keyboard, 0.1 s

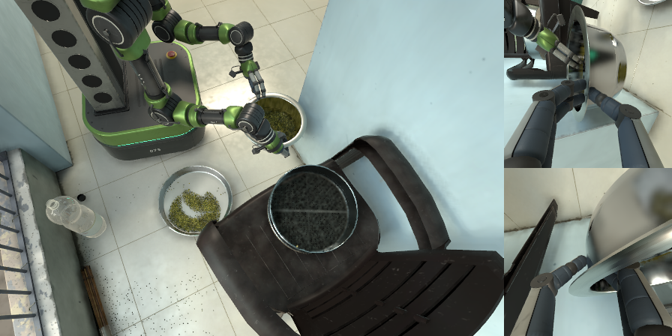R 167 984 539, 48 82 32, -43 -10 90, 0, tips 0 -10 144, 12 6 146, -12 7 146. L 74 949 742, 39 33 -86, -13 94 30, 0, tips 0 6 144, 12 -9 146, -12 -10 146. Camera 1290, 4 91 41, 100 -4 0

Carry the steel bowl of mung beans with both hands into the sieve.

R> d2 r20 s11 L> d2 r19 s11 k1 q1
